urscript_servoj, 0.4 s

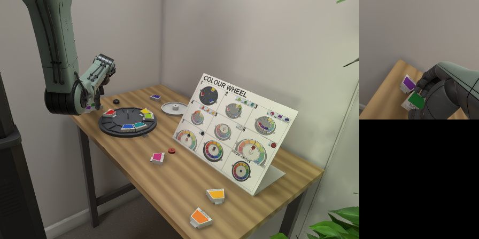R joints -49 -4 100 23 -63 -39, 306 399 59, 1 4 -100, 12 99 4, 35, tips 20 27 149, 31 81 150, 8 81 150, -14 51 67. Torso joints 843. Base. Camera -106 -741 615, 56 68 -47, 79 -61 5
servoj([-0.8587, -0.0748, 1.7370, 0.4066, -1.0962, -0.6805])
rq_move(178)
set_thumb([0.020, 0.027, 0.149])
set_index([0.031, 0.081, 0.150])
set_middle([0.008, 0.081, 0.150])
set_ring([-0.014, 0.051, 0.067])
set_torso([0.843])
set_base([0.000, 0.000, 0.0000])

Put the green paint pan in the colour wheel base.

servoj([-0.7031, -0.0459, 1.8205, 0.5072, -1.3526, -0.9022])
rq_move(211)
set_thumb([0.021, 0.044, 0.145])
set_index([0.030, 0.074, 0.148])
set_middle([0.008, 0.073, 0.147])
